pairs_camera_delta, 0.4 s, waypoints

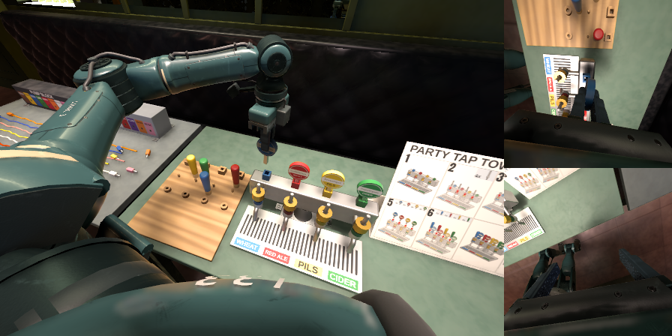R 460 167 117, 0 71 71, 85 37 -37, 110. L 39 -62 528, 0 70 71, 50 -61 61, 11. Base. Head 32 45. Camera 584, 0 -71 -71

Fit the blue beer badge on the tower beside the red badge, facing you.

R: position x=+0 y=+0 z=+0 | L: position x=+4 y=+17 z=+9 rotation rx=-0.3 ry=-6.5 rz=-6.7 grip=-11 | base forward=+0 left=+0 turn_left=+0.0 | head pan=-0.1 tilt=+0.0
